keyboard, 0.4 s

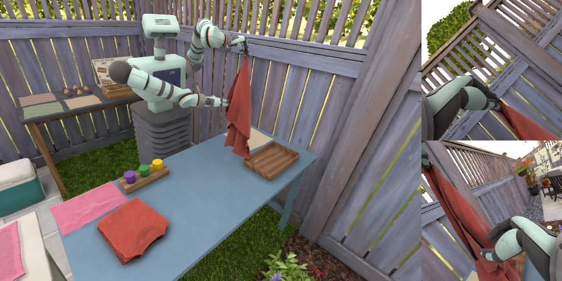R 84 383 992, 60 25 76, 78 0 -62, 20, tips 12 23 105, 18 56 105, 4 56 106. L 169 163 1025, 55 76 35, -64 65 -41, 0, tips 13 -35 106, 18 -43 106, 4 -40 106. Base. Camera 775, 2 53 85, 100 -4 0

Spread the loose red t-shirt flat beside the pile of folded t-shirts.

R> d8 r1 w21
